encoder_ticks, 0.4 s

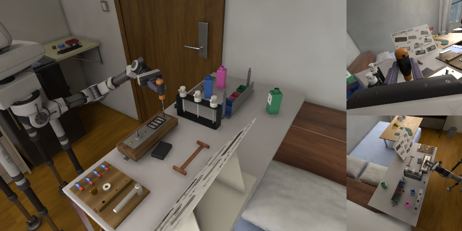R joints -83 77 59 93 54 49 40, 800 233 202, 79 -61 -7, -61 -79 0, 31. Torso joints 479. Base. Camera 1209 -538 679, -34 73 -59, 93 37 -7
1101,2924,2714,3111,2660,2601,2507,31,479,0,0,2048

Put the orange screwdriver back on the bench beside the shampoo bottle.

999,3100,2837,3255,2866,2325,2141,1,479,0,0,2048
